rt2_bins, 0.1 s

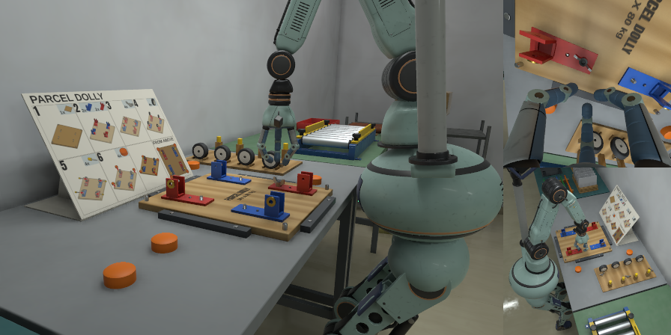R 283 91 889, 0 0 -100, 99 -16 0, 29, tips 0 -25 147, 11 14 143, -21 12 146. Base. Camera -85 1037 1114, 41 -88 -24, -90 -43 2

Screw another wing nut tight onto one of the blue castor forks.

0 141 111 128 128 128 147 197 128 128 128 129 128 128 128 128 128 128 128 128
